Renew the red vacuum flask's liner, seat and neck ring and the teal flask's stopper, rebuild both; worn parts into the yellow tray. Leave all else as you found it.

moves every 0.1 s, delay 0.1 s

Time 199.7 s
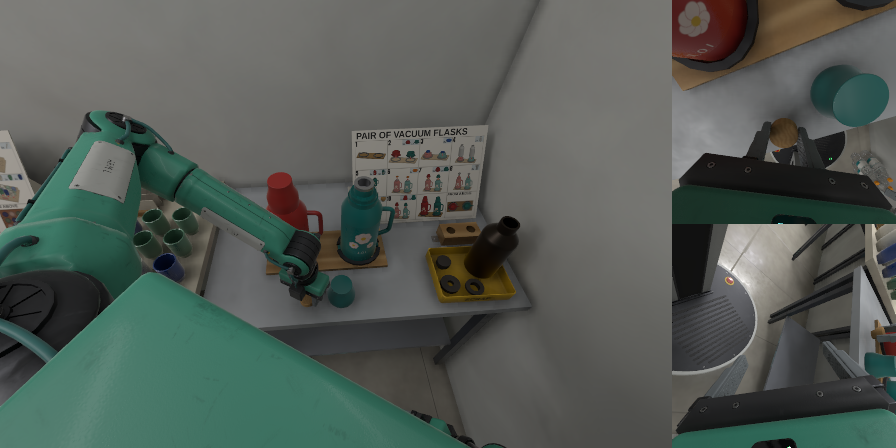C550 R536690262433568529456432558110e551644155 L487675332500600500590500457038e410573353 E527550

L509434503500495500500e492467499
L515433505500494501500e499468502
Re500500501 L523435509500494501500e509470505
L531439513500494501500e520472509
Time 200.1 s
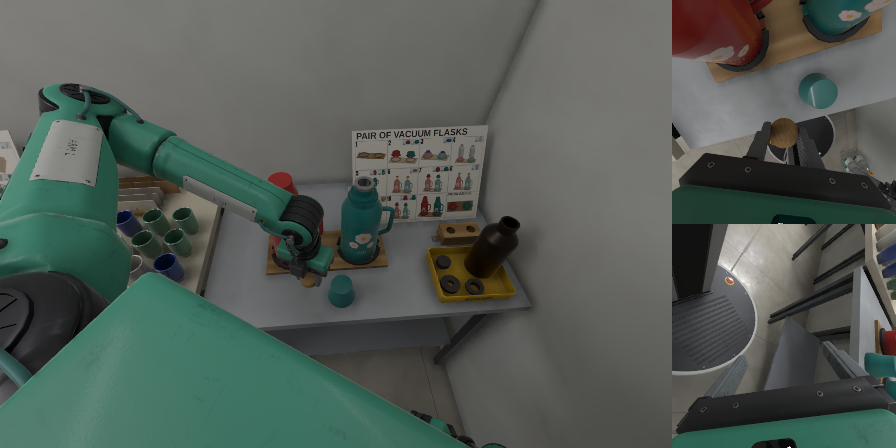C550 R536690262433568529456432558110e551644156 L490650334500600500593500464038e406561353 E527550

L540448518500494500500e531475512
L546455524500494500500e539477513
L546459532500494500500e538479512
L540461539500494500500e531481508
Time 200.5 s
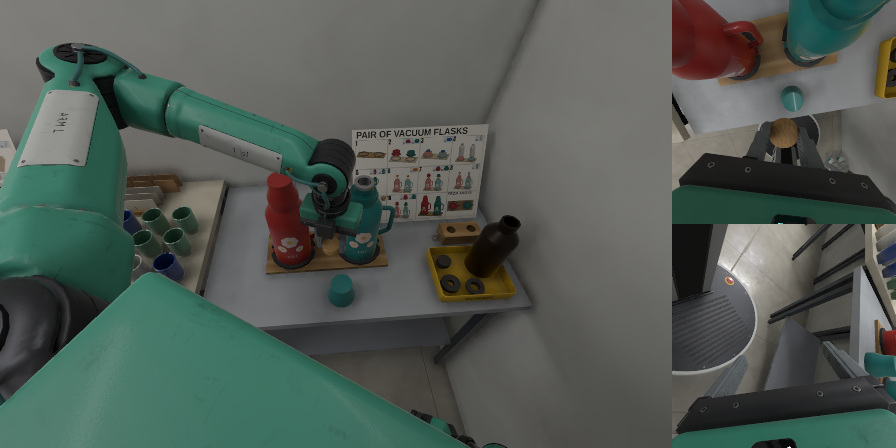C550 R536689262433568529456432558110e551644156 L506626342500600500596500472038e417549357 E527550

L531461547500493499500
L522463551500493499500
L514466551501494500500
L510472547501496500500
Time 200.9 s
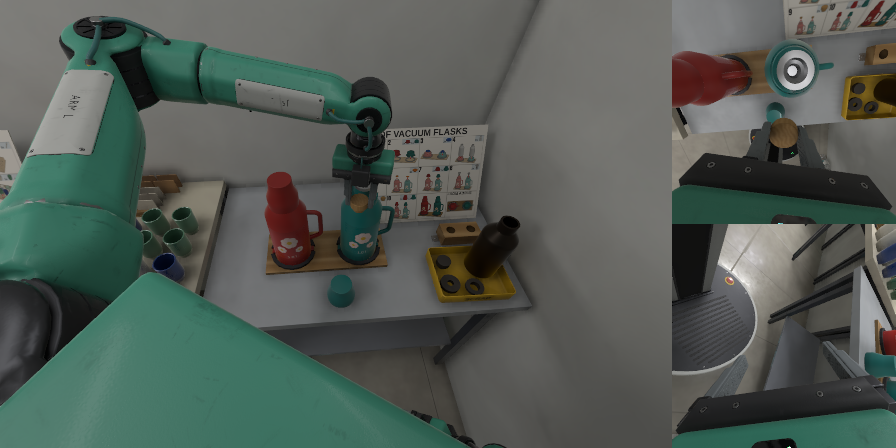C550 R535689262433568529456432558110e550644155 L518613358500600499598500480038e427542359 E527550

L507484537501497500500
L505495524
L502506511
L500511503
